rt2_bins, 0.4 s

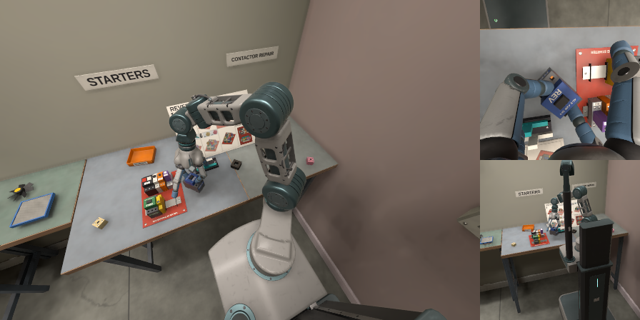R 427 171 123, -15 17 -97, 75 66 0, 33, tips 0 -26 156, 102 0 154, 0 27 157, -105 0 152. Base. Camera 10 133 695, 58 -25 -78, -40 -92 0

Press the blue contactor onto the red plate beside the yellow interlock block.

0 124 163 138 126 128 72 226 128 128 128 125 128 129 128 128 127 133 128 130 128 128 128
